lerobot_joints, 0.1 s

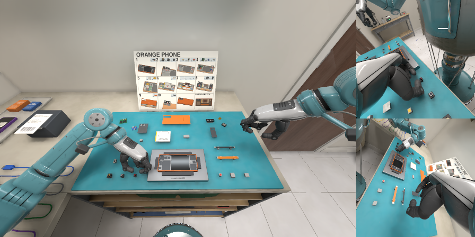R joints 46 65 -18 127 96 -83 -15, 400 -246 151, 0 0 -100, 42 91 0, 13, tips 17 27 106, 17 67 108, 6 43 74. L joints 40 37 -34 114 93 -99 -32, 331 145 21, -37 4 -93, 10 99 0, 8, tips 17 -30 107, 18 -63 108, 6 -44 75. Torso joints 260. Base. Head 0 46. Camera 168 0 466, 70 0 -72, 0 -100 0
{"right_j1.pos": 46.2, "right_j2.pos": 64.5, "right_j3.pos": -18.0, "right_j4.pos": 126.9, "right_j5.pos": 95.6, "right_j6.pos": -83.3, "right_j7.pos": -15.2, "right_grip.pos": 14, "right_thumb_x.pos": 17.1, "right_thumb_y.pos": 26.9, "right_thumb_z.pos": 106.4, "right_index_x.pos": 17.4, "right_index_y.pos": 66.9, "right_index_z.pos": 107.6, "right_middle_x.pos": 6.1, "right_middle_y.pos": 43.5, "right_middle_z.pos": 74.1, "left_j1.pos": 39.8, "left_j2.pos": 37.2, "left_j3.pos": -33.9, "left_j4.pos": 113.5, "left_j5.pos": 92.6, "left_j6.pos": -98.9, "left_j7.pos": -31.7, "left_grip.pos": 9, "left_thumb_x.pos": 17.4, "left_thumb_y.pos": -30.0, "left_thumb_z.pos": 106.7, "left_index_x.pos": 17.7, "left_index_y.pos": -63.4, "left_index_z.pos": 107.8, "left_middle_x.pos": 6.1, "left_middle_y.pos": -43.6, "left_middle_z.pos": 74.5, "t1.pos": 260.2, "forward.pos": 0.0, "left.pos": 0.0, "turn_left.pos": 0.0, "pan.pos": 0.0, "tilt.pos": 45.8}

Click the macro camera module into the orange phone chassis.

{"right_j1.pos": 46.2, "right_j2.pos": 64.5, "right_j3.pos": -18.0, "right_j4.pos": 126.9, "right_j5.pos": 95.6, "right_j6.pos": -83.3, "right_j7.pos": -15.2, "right_grip.pos": 14, "right_thumb_x.pos": 16.8, "right_thumb_y.pos": 26.7, "right_thumb_z.pos": 106.4, "right_index_x.pos": 16.7, "right_index_y.pos": 67.0, "right_index_z.pos": 107.8, "right_middle_x.pos": 6.1, "right_middle_y.pos": 43.5, "right_middle_z.pos": 73.9, "left_j1.pos": 38.4, "left_j2.pos": 38.0, "left_j3.pos": -33.9, "left_j4.pos": 114.4, "left_j5.pos": 92.2, "left_j6.pos": -98.3, "left_j7.pos": -32.2, "left_grip.pos": 9, "left_thumb_x.pos": 17.4, "left_thumb_y.pos": -29.9, "left_thumb_z.pos": 106.7, "left_index_x.pos": 17.6, "left_index_y.pos": -63.6, "left_index_z.pos": 107.9, "left_middle_x.pos": 6.0, "left_middle_y.pos": -43.6, "left_middle_z.pos": 75.1, "t1.pos": 260.2, "forward.pos": 0.0, "left.pos": 0.0, "turn_left.pos": 0.0, "pan.pos": 0.0, "tilt.pos": 45.8}
